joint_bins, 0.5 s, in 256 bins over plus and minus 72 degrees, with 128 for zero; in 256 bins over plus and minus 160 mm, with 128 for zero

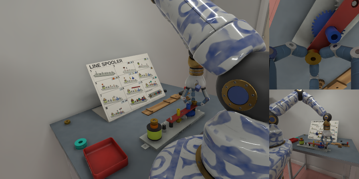R joints 34 47 -52 113 52 47 -97, 180 -409 850, 1 0 -100, 94 -33 1, 24, tips 0 -22 132, 16 10 132, -17 10 131. Torso joints 530. Base. Camera 131 288 1185, 43 -83 -35, -90 -43 -8

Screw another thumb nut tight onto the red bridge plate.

117 141 110 128 145 141 217 13 128 130 127 125 127 127 130 126 127 128 128 128 128
